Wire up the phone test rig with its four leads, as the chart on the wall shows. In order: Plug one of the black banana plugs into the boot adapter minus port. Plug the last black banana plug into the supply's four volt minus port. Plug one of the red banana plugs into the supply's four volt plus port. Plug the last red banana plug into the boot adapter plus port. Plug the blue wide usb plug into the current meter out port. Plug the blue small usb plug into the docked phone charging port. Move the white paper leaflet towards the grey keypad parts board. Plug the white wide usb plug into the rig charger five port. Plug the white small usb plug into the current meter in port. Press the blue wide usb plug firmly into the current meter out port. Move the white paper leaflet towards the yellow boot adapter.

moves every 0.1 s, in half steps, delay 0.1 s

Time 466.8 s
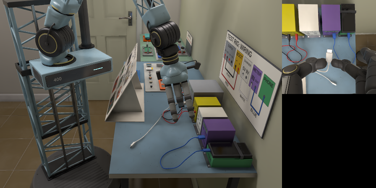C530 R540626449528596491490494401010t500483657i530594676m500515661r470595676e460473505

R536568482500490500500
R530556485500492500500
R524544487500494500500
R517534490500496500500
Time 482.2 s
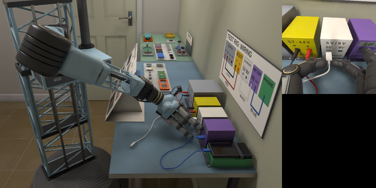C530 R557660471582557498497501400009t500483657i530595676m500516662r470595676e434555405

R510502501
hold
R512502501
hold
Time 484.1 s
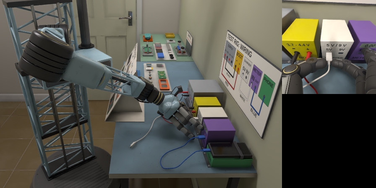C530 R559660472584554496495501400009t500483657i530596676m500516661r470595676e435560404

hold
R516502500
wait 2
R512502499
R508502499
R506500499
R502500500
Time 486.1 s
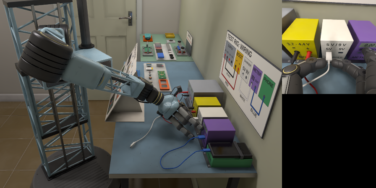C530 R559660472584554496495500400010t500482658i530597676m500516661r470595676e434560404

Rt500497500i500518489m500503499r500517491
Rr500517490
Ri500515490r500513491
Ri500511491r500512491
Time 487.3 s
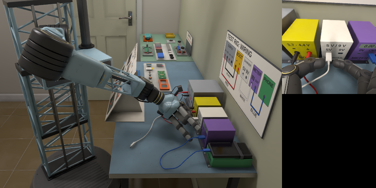C530 R559659472583555496495500400017t500479658i530624658m500519660r470625657e435557404

R496466500500496518500
R496460500499494522500e511390542
R496456500499494524500r500502498e508386547
R492454499499494524500m500499500r500503496e511380560
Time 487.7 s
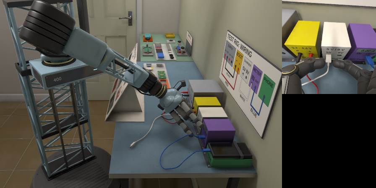C530 R559654472577564499499500400017t500479658i530624657m500519660r470622659e437540410

R490454499501500526500m500499499r500503497e515372574
R483462492503510529500t500502499i500498502m500496498r500501499e514378580
R474468483505520529500t500501500i500501500m500499500r500503497e514390580
R467480474507532525500t500502499i500499501m500497499r500502498e515404576
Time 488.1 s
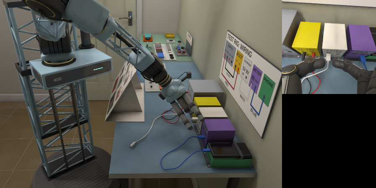C530 R556645471565576500498501400015t500479658i530624657m500518660r470621660e439517423

R461488471507540523500t500500501i500500499m500501501r500504496
R457494469505546523500i500500499e523424579
R458494467502548520500i500504497e522438571
R458494467500548518500i500503497r500503497e519454557
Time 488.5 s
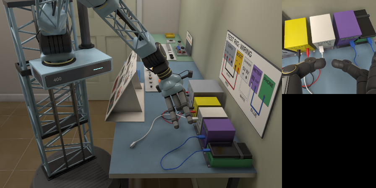C530 R548642465551585489473504404014t500480658i530620661m500517660r470621661e441500437

R458496467500548518500i500505496e515468542
R456496466498548516500i500502498e514478532
R456500466498550514500r500503497
R452504466501554512500
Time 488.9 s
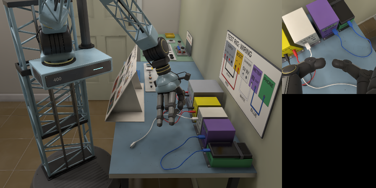C530 R541641459537590477446501416014t500480658i530624657m500517660r470620662e443493446

R450510466505556511500r500503497
R448518467511558507500r500503497
R447524469515558506500r500503497
R445530471518558504500r500503497
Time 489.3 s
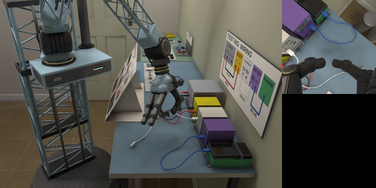C530 R529643452518593469416498445014t500480658i530625657m500517660r470617663e444492447

R447530473520558504500r500504496
R449532474519558506500e481528461
R451532474519558508500r500506495
R451534476517558508500
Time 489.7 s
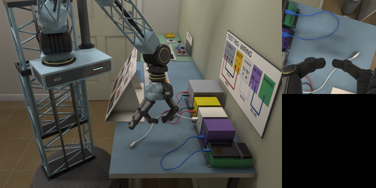C530 R518648447505597477401500483014t500480658i530625657m500517660r470615665e441495442

R451530476515558510500
R448530478513558512500r500505496
R455528476511552511500r500505496
R464522484507540511500r500505496
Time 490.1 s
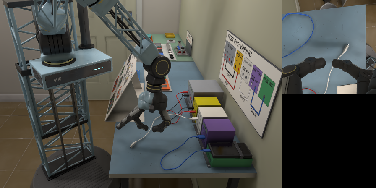C530 R509654443493599487402495519014t500480658i530625657m500517660r470618663e438501435

R475516489503528508500r500504496
Rr500503497
R496502498500504502500
R500498500500500500500
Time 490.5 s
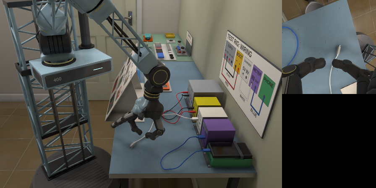C530 R502659440484599495411488544014t500480658i530625657m500517660r470623658e438504432

R500500500
Rt500501500m500499500
R496514498500504500500m500499500
R491532495500508500500t500502499i500498502m500497499r500499501
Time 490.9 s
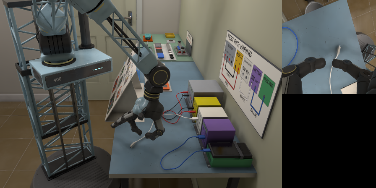C530 R502659440484599495411488544014t500480658i530625657m500517660r470624657e438504432

R485544494500512500500t500502500i500500501m500498500r500501500
R485544494500512500500t500501499m500499499r500500501
R490530497500508500500t500499500m500500501r500500499
R496516498t500500499r500499500
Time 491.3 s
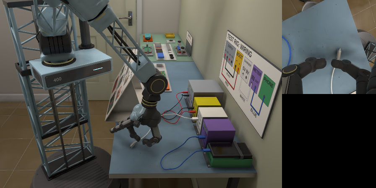C530 R500666439483599496414488550011t500481658i530625657m500515660r470625657e440507430

Rt500502499i500499500m500497499r500499501
Rt500505498i500496503m500493496r500496503
Rt500502501i500502498m500499500r500501500
R498502500500502500500t500500501m500499500r500501499
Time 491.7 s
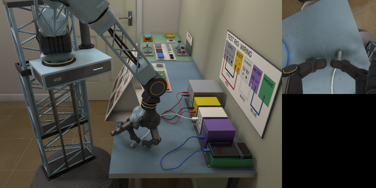C530 R499668439483598496415487551005t500483657i530618663m500512658r470622659e441509429

R492514501500504500500t500500501m500503502r500503498
R486522502500506500500
R481518508i500505496
R478506513500502498500
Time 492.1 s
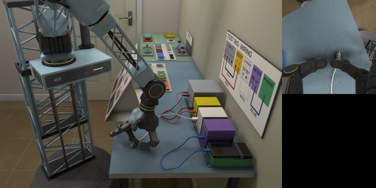C530 R498670439483598497416487553007t500483658i530621660m500513659r470625657e441510428

R474506515i500503497m500503503
R476508515m500506505
R480510512m500507506
R485504510m500504503
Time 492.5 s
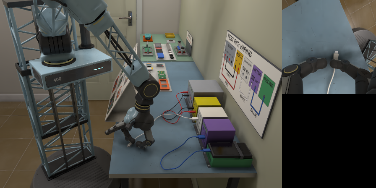C530 R493671442484599497417488554005t500484658i530625657m500512658r470625657e440508429

R483504510m500505504
R485504508m500506505
R485504508m500507505
R485504510m500508506
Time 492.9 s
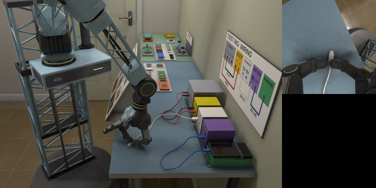C530 R491671444484599497417488554004t500484658i530625656m500511657r470625657e439507430

R483504510
R485504506m500503504
Rm500498503
Rm500497502
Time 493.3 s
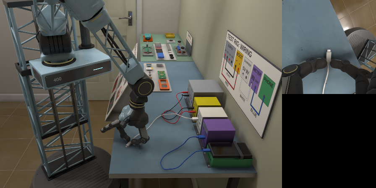C530 R489671445484599497417488554006t500483658i530625656m500513658r470625657e439506431

Rm500497502
Rm500497502
R498504502t500502499m500497502
Rt500503499i500499501m500501501
Rt500505498i500495504m500499500r500497502
Ri500493506r500495505
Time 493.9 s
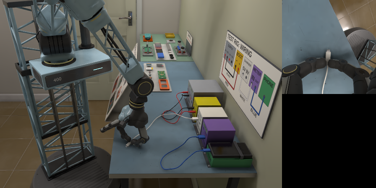C530 R488671445484599497417488554002t500482658i530625657m500507658r470625657e439506431

Rt500504498i500493506r500494505
Rt500504499i500492506m500499501r500492506
Ri500492506r500493505
Rr500494505
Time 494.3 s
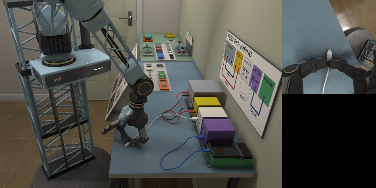C530 R488671445484599497417488554000t500484657i530618662m500506657r470620661e439506431

Ri500495503r500494504
R498504500t500502499i500499500m500501501r500498501
R496504502t500499499i500507495m500506502r500505496
R494504501t500497500i500512491m500510503r500513490
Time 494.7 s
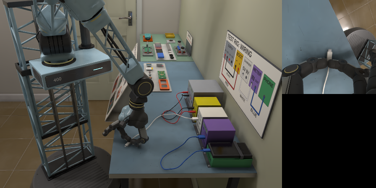C530 R488671445484599497417488554000t500485658i530610668m500506657r470611668e439506431

R492502501t500496500i500511492m500511503r500512490
R492502501i500508493m500511504
R492502499t500497501m500509504
R496502500m500504502
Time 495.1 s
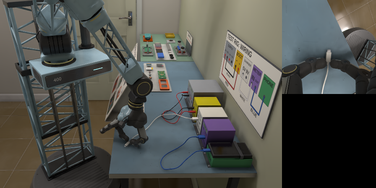C530 R487672446484599497417488554010t500482657i530622659m500515659r470623658e438505431

Ri500501499m500499500
hold
hold
Rt500503500m500498499
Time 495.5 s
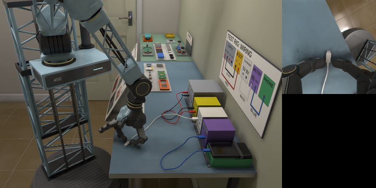C530 R486672446484599497417488554014t500480658i530625657m500517660r470624657e438505431

Rt500505500m500495500
R502500498m500495500
Rt500504500m500495500
Rt500500499m500499499
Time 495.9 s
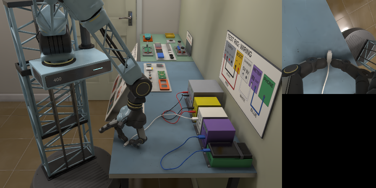C530 R486672445484599497417488554008t500484658i530625657m500514661r470624657e438505431

Rt500501498i500498503m500495497r500499502
Ri500496504r500497503
Rt500502499i500493505m500495498r500494505
Ri500492506r500493506
Rt500503499i500492506m500495498r500492506
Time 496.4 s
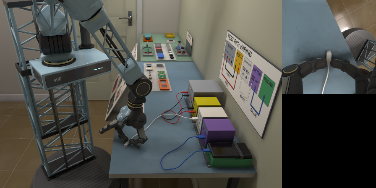C530 R487672445484599497417488554006t500483657i530621660m500513659r470621660e438505431

Rt500504499i500494504m500494498r500492506
Rt500504498i500493505m500493497r500492506
Rt500505498i500492505r500492505
Ri500492505m500491496r500492505
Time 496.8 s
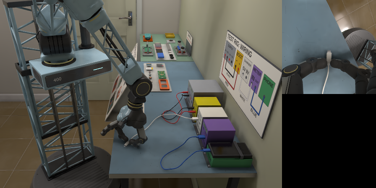C530 R487672445484599497417488554006t500484657i530613666m500513660r470614666e438505431

Ri500492505r500492505
Ri500492504r500492505
R498498500498500500500i500492504r500492504
R496492498494498497500i500493504
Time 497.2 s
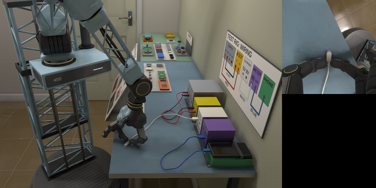C530 R487671445484599497417488554006t500484658i530603672m500513660r470603672e438505431

R497486496493496495500
R497484496493494495500i500496502r500495502
R495486489494490497500
R494490483494484497500
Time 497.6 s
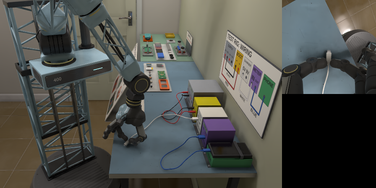C530 R486669445486599492415492552006t500484658i530596676m500512660r470598675e438502434

R489492473496472498500
R487494460498456498500e463496487
R484496452500446500500e454502480
R484498448500444500500e456502483
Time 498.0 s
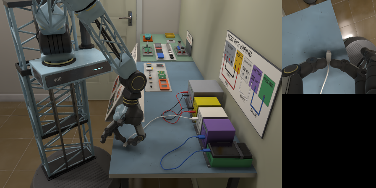C530 R484667439490599488407495535006t500484658i530594676m500512660r470595676e434499435

R488498450500446500500
R494498453500448500500
R499500458500452500500
R504502464498456500500
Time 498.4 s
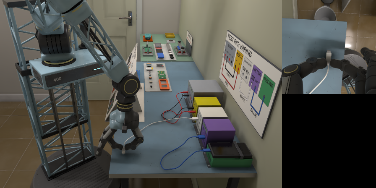C530 R482667429495599485400495498006t500484658i530594676m500512660r470595676e426500431

R510504469498460500500
R514506471500460500500
R516506472500460500500
R514506471500462500500
